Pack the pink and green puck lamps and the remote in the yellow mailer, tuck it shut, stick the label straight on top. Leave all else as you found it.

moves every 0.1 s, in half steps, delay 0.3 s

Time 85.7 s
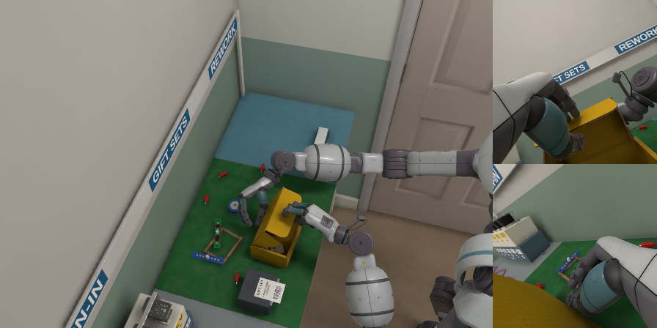C552 R482898497500557418400500500008t522542653i530570655m506571654e621885548 L517871483431562538559578480035t522469652i530413655m506414653e588904350

Rt499502500 L487434500493504467500i500499500m500502501e425452548
Rt499504499 L487434500493502467500m499504501e427450554
Rt499504499 L474436506493502467500
L458446512493502470500m500502500
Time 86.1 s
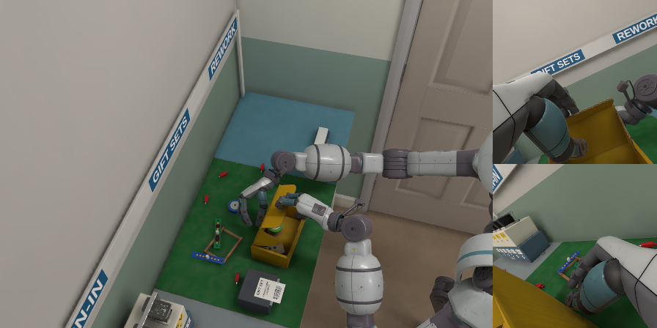C552 R482898497500557418400500500009t522541654i530570655m506571654e621885548 L516859483450579536576560474050t522476653i530408655m506403653e572895357

L442460518494502474500
L434476522494502481500
L443488517495500488500
L461492512498498494500
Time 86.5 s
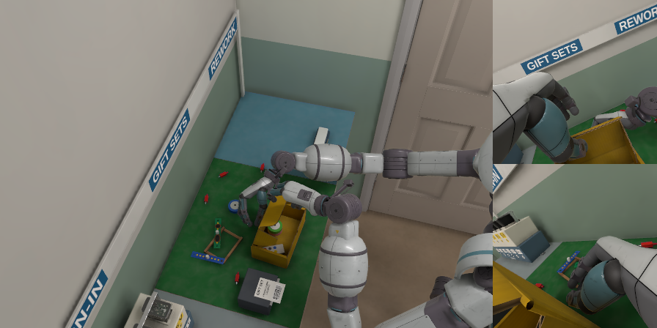C552 R482898497499557418400500501005t521545653i530570655m506571654e621885548 L510847485470590532587540470049t521476653i530407655m506407654e557885370

L480496507500500497500
hold
hold
hold
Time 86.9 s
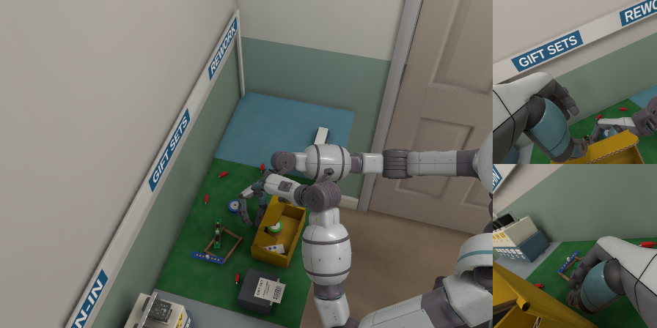C552 R482898497499557418400500501005t521545653i530570655m506571654e621885548 L499845488479593530590531469049t521476653i530407655m506407654e551878378

R503502500500502500500 L501508502500502500500
R504502499500504500500 L505516503500504500500
R506502498500506500500 L505520503500506500500
R505500496500506500500 L507518502500506500500
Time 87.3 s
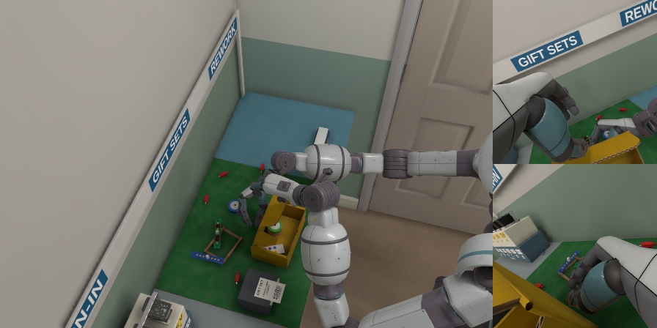C552 R482898497499557418400500501005t521545653i530570655m506571654e621885548 L499845488479593530590531468049t521476653i530407655m506407654e551878379

L516518497e509508482
R500500500 L526518491
L529520488
L529524488
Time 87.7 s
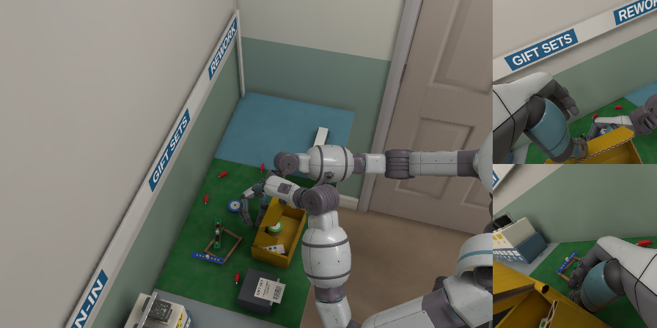C552 R483898496496557418400500504005t521545653i530570655m506571654e624886549 L500848489480593531589531465049t521476653i530407655m506407654e552880377

L528526490497500500500
L526528491496500501500
L523528493494498502500
L522530495494498502500t500502501
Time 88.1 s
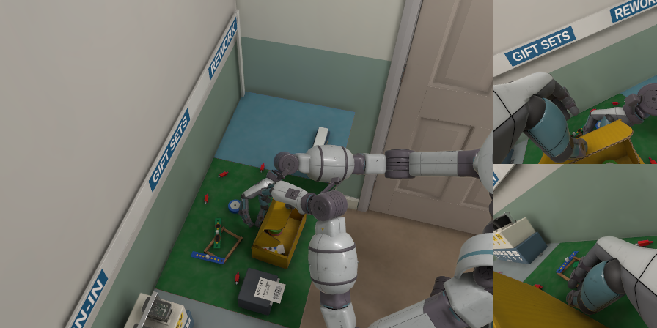C552 R483898496496557418400500505005t521545653i530570655m506571654e624886549 L507853486480593531588531465048t522476653i530407655m506407654e555883373

L519532494491498502500
L516536494491498502500
L513536497493496504500
L512538498491496502500t499502500
